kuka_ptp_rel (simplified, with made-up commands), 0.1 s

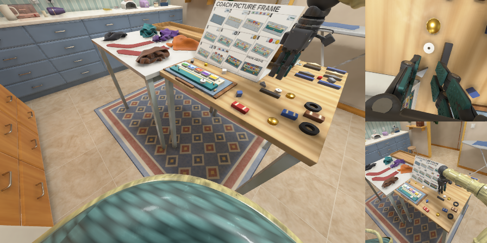R joints 139 34 54 96 -51 -84 -13, 716 -153 899, -1 0 -100, -87 50 1, 32. Torso joints 286. Base. Camera 110 30 1135, 62 25 -74, 38 -92 0

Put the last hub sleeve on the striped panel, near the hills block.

PTP_REL {A1 -0.08, A2 -0.06, A3 -0.04, A4 0.03, A5 -0.03, A6 0.12, A7 0.04}
